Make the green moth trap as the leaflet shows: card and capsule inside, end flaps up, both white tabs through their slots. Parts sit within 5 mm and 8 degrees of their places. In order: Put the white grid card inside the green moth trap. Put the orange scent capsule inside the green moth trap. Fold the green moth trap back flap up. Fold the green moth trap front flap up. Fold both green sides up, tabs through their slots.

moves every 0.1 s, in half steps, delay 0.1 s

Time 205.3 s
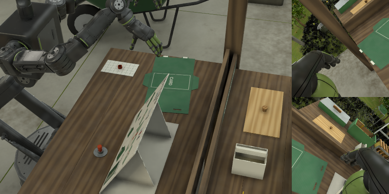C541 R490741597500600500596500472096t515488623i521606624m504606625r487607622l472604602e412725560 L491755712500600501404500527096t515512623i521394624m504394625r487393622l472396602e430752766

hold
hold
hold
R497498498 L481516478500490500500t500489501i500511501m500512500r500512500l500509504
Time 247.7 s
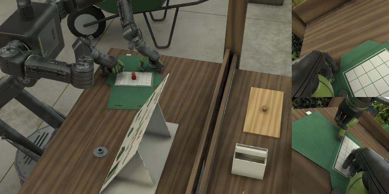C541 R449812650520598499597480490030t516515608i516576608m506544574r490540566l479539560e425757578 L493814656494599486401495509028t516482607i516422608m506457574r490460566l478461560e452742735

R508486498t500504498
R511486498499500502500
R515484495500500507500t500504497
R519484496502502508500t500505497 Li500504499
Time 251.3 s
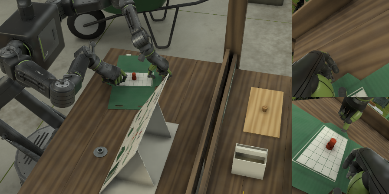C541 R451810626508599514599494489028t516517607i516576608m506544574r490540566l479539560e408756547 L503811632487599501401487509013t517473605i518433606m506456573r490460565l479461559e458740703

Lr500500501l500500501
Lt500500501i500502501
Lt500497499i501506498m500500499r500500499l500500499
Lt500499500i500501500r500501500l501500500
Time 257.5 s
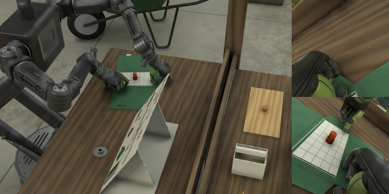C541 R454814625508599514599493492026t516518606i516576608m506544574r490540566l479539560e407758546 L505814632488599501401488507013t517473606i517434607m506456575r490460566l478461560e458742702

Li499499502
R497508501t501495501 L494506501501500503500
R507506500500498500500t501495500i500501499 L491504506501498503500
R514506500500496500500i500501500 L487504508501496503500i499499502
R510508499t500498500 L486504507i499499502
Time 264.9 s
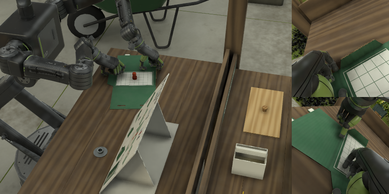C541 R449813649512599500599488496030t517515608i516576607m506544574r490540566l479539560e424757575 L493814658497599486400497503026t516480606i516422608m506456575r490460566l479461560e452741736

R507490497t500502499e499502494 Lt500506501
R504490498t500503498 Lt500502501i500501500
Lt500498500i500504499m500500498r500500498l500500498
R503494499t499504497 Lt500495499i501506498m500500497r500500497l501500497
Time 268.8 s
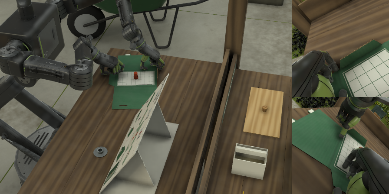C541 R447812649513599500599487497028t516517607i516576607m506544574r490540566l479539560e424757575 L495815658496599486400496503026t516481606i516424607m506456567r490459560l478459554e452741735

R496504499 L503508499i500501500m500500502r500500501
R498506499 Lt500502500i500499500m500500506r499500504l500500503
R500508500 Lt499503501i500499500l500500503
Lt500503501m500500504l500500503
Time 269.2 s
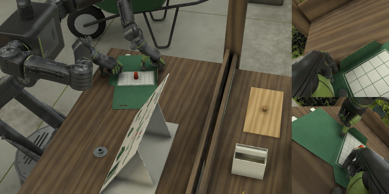C541 R447814649513599500599487497028t516517607i516576607m506544574r490540566l479539560e424758575 L495814658496599486400496503026t516481606i516424607m506456572r490459563l479460557e452741735

R501504498 Lm500500502r500500502
L497508501l500500501
Lt500502501
L497508501502498501500r500501501l500501501
R508504495 L498506499502488501500
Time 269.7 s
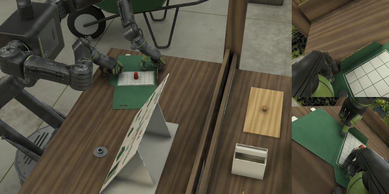C541 R447814649512599500599488497028t516517607i516576607m506544574r490540566l479539560e424758575 L496814658495599486400496503027t516482606i516423607m506456574r490459565l478460559e452741735

R513504494500498500500t501500500 L499504497502480501500t500503500
R513504494 L495506497500486500500
R513504494 L491510496t501502500l501500500
R512502496499500497500 L485512497499498497500
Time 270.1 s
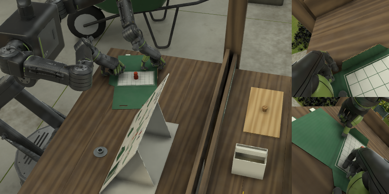C541 R450814649512599500599488498028t516517607i516576607m506544574r490540566l479539560e424757574 L495814658497599485400496493027t515482606i516423607m506456574r490460566l479461560e453741733

R511502498 L482512498501500496500t502503500
R508500498 L485514497502500497500t502504501
R508496498 L489516498t501505501
R508492498t500502499 L489516498501500498500i500502500
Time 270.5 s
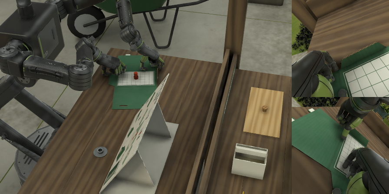C541 R451813649512599500599488498030t517515608i516576607m506544574r490540566l479539560e424757574 L494814658500599485400499493026t516480606i516421608m506456574r490460566l479461559e453741733

R508488498 L489518498t502507501i500503500
R508486498t500504498
R508486498 Lt502508501i500504499
R508486498t500505497
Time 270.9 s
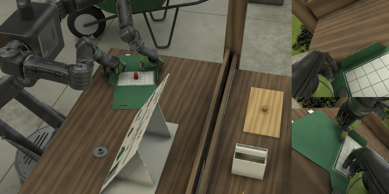C541 R451812649512599499599488498030t517515608i516576607m506544574r490540566l479539560e424756574 L494814658500599485400499493026t516480606i516421608m506456574r490460566l479461559e453742733

R508488498t499505497 Lt502509501i500505499
R508488498t499505496
R510488499t499505496 Lt502510501
Rt499505496 Li501505499
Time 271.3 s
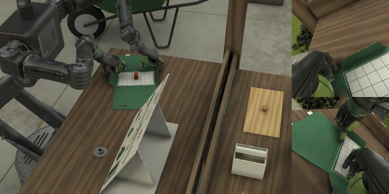C541 R451810649512599500599488498028t516517607i516576607m506544574r490540566l479539560e424755573 L495814658500599485400499493026t516480606i516422608m506456574r490460566l479461559e453742733

Lt502511500
Li501506498
hold
R509498497 Lt501512500
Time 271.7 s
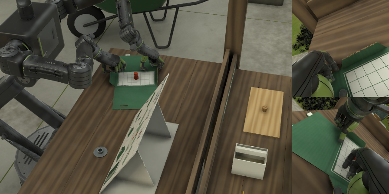C541 R451810649512599500599488498027t516518606i516576607m506544574r490540566l479539560e424755573 L495814658500599485400499493026t516481607i516423608m506456574r490460566l479461559e453742733

hold
Rt500502498
Lt501512499
R507504497 L488520497i500506497
R502508497 L491520496t501512499
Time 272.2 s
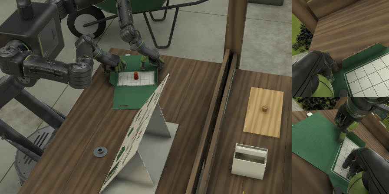C541 R451810649512599500599488498027t516518606i516576607m506544574r490540566l479539560e424755573 L495814658500599485400499493026t516482607i516426607m506456574r490460566l479461559e453741733

R498508499 L495518497502500501500t501512499i500501500e504502491
R496508499 L499516497502500504500i499496502
R492506497t500500499 L501516498
R489504498 L499514497t502509498
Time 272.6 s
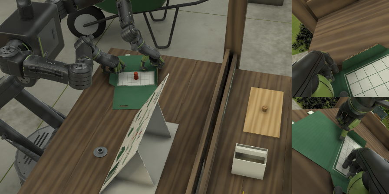C541 R449812649513599500599487498025t516520605i516576607m506544574r490540566l479539560e424756574 L496814658498599485400497493031t516487608i516425607m506456574r490460566l479461559e453740733

R491504499t501498500 L497514498502500501500t502506497i500498500
R493506500t500497501 Lt502503497i500499500
R497508498 L492514497501500498500t502502497
R498508499 Lt502501496
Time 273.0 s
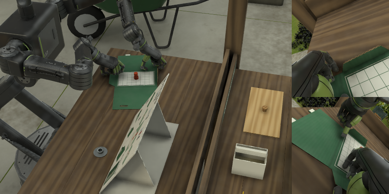C541 R448814649513599500599487498027t516518606i516576607m506544574r490540566l479539560e424757574 L496814658497599485400496493033t516488608i516424607m506456574r490460566l479461559e453740733

R501504498 Lt502501496
L497512498t502501496
hold
hold
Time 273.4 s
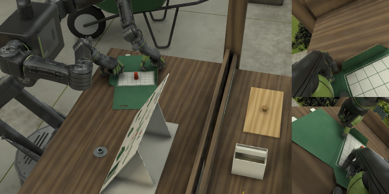C541 R448814649513599500599487498027t516518606i516576607m506544574r490540566l479539560e424757574 L496814658497599485400496493030t516485607i516424607m506456574r490460566l479461559e453741733

Rt501499501
Lt501503497
R508504495t501498501 L498510496
R514504493 L495512497
R517502492 L493512496501498498500
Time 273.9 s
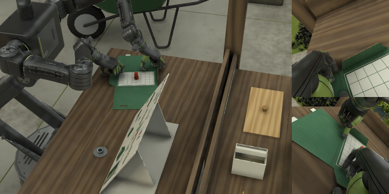C541 R449813649513599500599487498029t517516607i516576607m506544574r490540566l479539560e424757573 L495814658498599486400497493028t516483606i516424607m506456574r490460566l479461559e453741732

R515502495 L495514497
R509498497501498496500 L495514497501500498500
R507492497501498491500 L495516497
R504488498500500488500t499502499 L495516497501500498500
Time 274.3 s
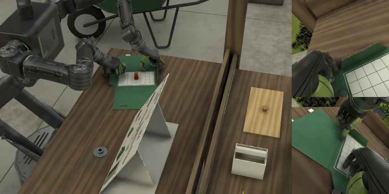C541 R451813648514599500599486499030t517515607i516576607m506544574r490540566l479539560e424756573 L495814657499599485400498493027t516482606i516423608m506456574r490460566l479461559e453741732

R504486498500502486500
R507486497t499503498
R509486497499500497500 Lt502506498i500501500
R512488496501500503500
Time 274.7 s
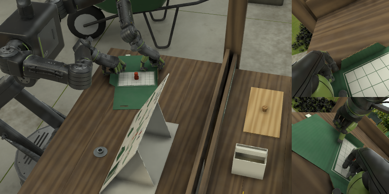C541 R452811648521598500598479498029t516516607i516576607m506544574r490540566l479539560e424755573 L495814657499599485400498493027t516482606i516423608m506456574r490460566l479461559e453741732

R517488497500500507500t499503499 Lt502506499
R520488499501500510500
R523488498501502510500
R524492496500502507500
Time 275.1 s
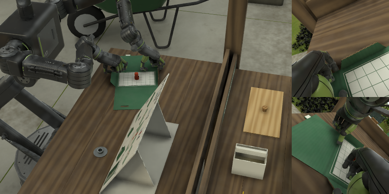C541 R454808648514599500599486499029t515516607i516576607m506544574r490540566l479539560e424753572 L495814657499599485400498493027t516482606i516423608m506456574r490460566l479461559e453741732

R527496496 L497514498t502507499i500502500
R527500496t501503498
R527504496t501502499 L497512498502500501500
R524506496501500496500e499514502
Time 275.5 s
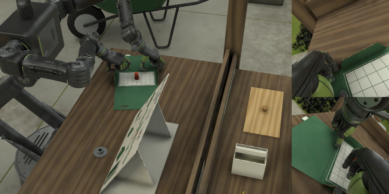C541 R458808648512599500599488499026t516519606i516576607m506544574r490540566l479539560e424752572 L496814657499599485400498493028t516483606i516424608m506456574r490460566l479461559e453741732

R521506497500500493500e500512500 L495510497501500503500
R518510498499500490500 Li500499500
R516512498499500490500t500499500
R511514498 L495508497502498501500t502504499
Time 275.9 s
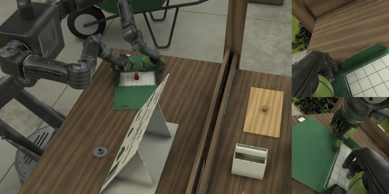C541 R463810648518598499598482499026t516519606i516576607m506544574r490540566l479539560e424755573 L496814657497599485400496493029t516484607i516424608m506456574r490460566l479461559e453741732

R508516498 L495508497
R504512498t500499500 L497508498
Lt502504498
hold
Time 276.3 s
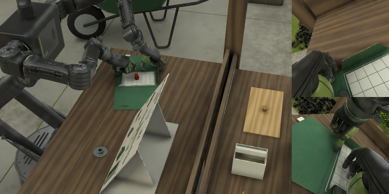C541 R464811648518598500598482499026t516519606i516576607m506544574r490540566l479539560e424756573 L496814658497599486400496492029t516484607i516424608m506456574r490460566l479461559e453741732

Rt501498500
Rt501498501
hold
Rt501497501
R499504497 L498508496
R492494497 L499506497500500500500t501504499
R483480496501500503500 L502502497
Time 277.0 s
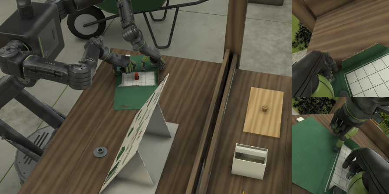C541 R463810648518598500598482499028t516517607i516576607m506544574r490540566l479539560e424755573 L496814657496599485400495492030t516485607i516424608m506456574r490460566l479461559e453741732

R475472498501500506500 L502494497
R469470499500500507500 L502484497t501502498
R477470499 L501474498500500500500t500501498e497482501
R490470501t500501499 L498470499t499498499
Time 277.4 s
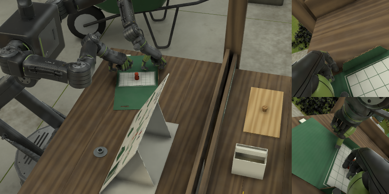C541 R458805648514599500599486499029t517516607i516576607m506544574r490540566l479539560e423751572 L497812657496599485400495492030t517485607i516424608m506456574r490460566l479461559e453739732

R496482499 L498480499t499498499
hold
hold
hold
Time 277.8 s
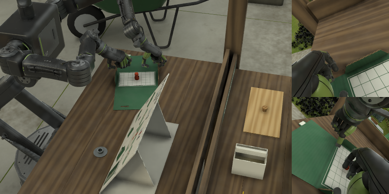C541 R458803648514599500599486499028t517517606i516576607m506544574r490540566l479539560e423750572 L497810657496599485400495492028t516483607i516424608m506456574r490460566l479461559e453738732

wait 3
R498498496
hold
hold
L497496498
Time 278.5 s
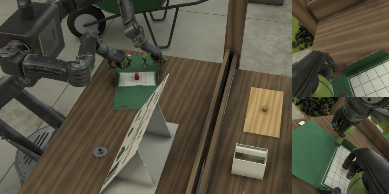C541 R458803648514599500599486499028t517517606i516576607m506544574r490540566l479539560e423750572 L497810657496599485400495492028t516483607i516424608m506456574r490460566l479461559e453738732

hold
R498490477502508501500t500505500i500495500 L500484512501508498500t500495500i500505500
R498478437502524504500 L500460536501524496500
R499474411504534505500i501495500 L499448552499536494500i501505500
R496486407504536505500t500502500i500497500 L497454556502538494500t501497500i501503500
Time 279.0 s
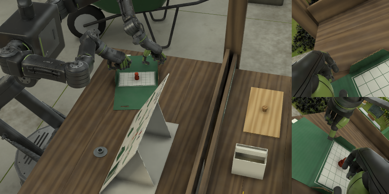C541 R458800639512599500598488487022t517521606i517572607m506544574r490540566l479539560e420748564 L497804662496599486400497504022t516479607i517428608m506456574r490460566l479461559e448736742

R500496412505536503500t500502500i500498500 L492468552502538494500i500502500
R509500417505536503500t500499500 L481486547501538496500t501500500
R513500422504536505500t500502499i501495499m500500499r500500499l500500499 L473496545501538496500t500499499i501504499m500500499e456510560
R515498426504536505500t500501500i500499500m500499500l501500500e479510470 L470498542499538494500t500499500i500501500m500501500e455510554
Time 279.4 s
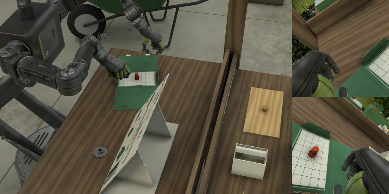C541 R459799620509600501591492460019t517522606i517570607m506544574r490540566l479539560e414749554 L495799674496599488406500533019t517477607i517430608m506456574r490460566l479461559e438737757

R513498432504536505500t500504499i500497499m500500499l500500499 L469498540500538493500t500497499i501503499m500500499
R514498438504536505500t500500501i499502501m500500501l500500501 L469498537502538494500t500499500i500498500m500500501
R514498442504536505500 L468498534501538496500i500498500
R513498447504536505500i500502501r500500501 L470498531501538496500
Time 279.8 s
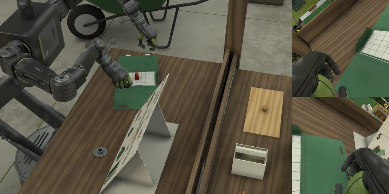C541 R463799604505600503575498434016t516525607i517569608m506543574r490540566l479539560e410750549 L487799683497599489421505561016t517475606i518431607m506457574r490460566l479461559e429741767

R514498452502536504500i500501500e497482498 L470498528502538494500
R515498455502536504500e501470503 L469498525502538494500
R513504461504536505500e505474508 L469504523502538494500
R515516467504534505500e506486509 L469514518501538496500
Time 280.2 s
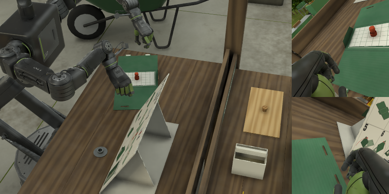C541 R466800594502600505554503416017t516524607i517570608m506544575r490540566l479539560e410746549 L481800689499599490442507581017t517475606i517430607m506457575r490460566l479461559e422745772

R515524469505534503500e510496514 L469524515501538496500
R515526474505536503500e512500515 L470528514502538494500
R510526480502536504500e516502520 L476528511502538494500
R503528485502536504500e516506520 L487526508501538496500
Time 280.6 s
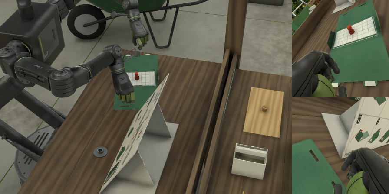C541 R470806589501600507529507405017t516524607i517570608m506544575r490540566l479539560e413745552 L475806692499600491468509594017t517475606i517430607m506457575r490460566l479461559e420748774

R499526487504536505500e512498518 L497524505501538496500
R498518492505536503500e512498518 L499520502502538494500
R498510496503526502500e510506514 L497512501502530494500
R497504498502512501500e504506505 L497504501499514497500
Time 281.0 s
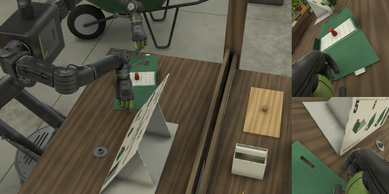C541 R470810588500599510505510401017t516524607i517570608m506544575r490540566l479539560e415746556 L475811693501600491494509599017t517475606i517430607m506457575r490460566l479461559e423748771

L497498498
R497498498500500500500
hold
L498498499
